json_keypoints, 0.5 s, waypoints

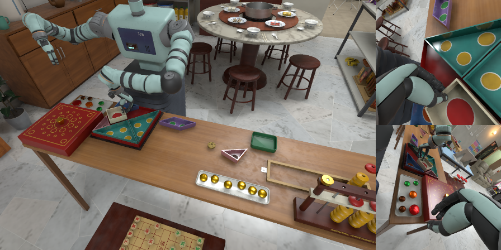R 298 -404 221, -1 0 -100, 63 77 -1, 12, tips 13 27 104, 18 52 105, 3 52 105. L 385 22 60, 28 -27 -92, 66 -64 39, 0, tips 12 -33 104, 17 -45 105, 4 -46 105. Base. Camera 1032 580 727, -68 -23 -70, -31 95 -1
{"right": {"points": [299.4, -403.8, 340.8, 288.3, -416.1, 220.9, 308.5, -391.4, 220.7], "thumb": [12.6, 27.1, 104.2], "index": [17.7, 51.6, 105.4], "middle": [3.1, 51.5, 105.2]}, "left": {"points": [351.1, 54.5, 170.4, 391.3, 15.3, 63.8, 377.7, 28.4, 55.8], "thumb": [12.1, -32.8, 104.4], "index": [17.2, -45.4, 105.4], "middle": [3.8, -46.3, 105.2]}, "base": [0.0, 0.0, 0.000]}

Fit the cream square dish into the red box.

{"right": {"points": [299.4, -403.6, 340.8, 288.2, -416.1, 220.9, 308.5, -391.2, 220.7], "thumb": [12.6, 27.4, 104.3], "index": [17.7, 51.4, 105.4], "middle": [3.1, 50.9, 105.1]}, "left": {"points": [353.2, 53.4, 143.5, 393.5, 14.2, 37.0, 380.0, 27.2, 29.1], "thumb": [13.3, -40.9, 101.6], "index": [16.9, -39.8, 103.4], "middle": [3.9, -43.5, 103.9]}, "base": [0.1, -0.1, 0.000]}
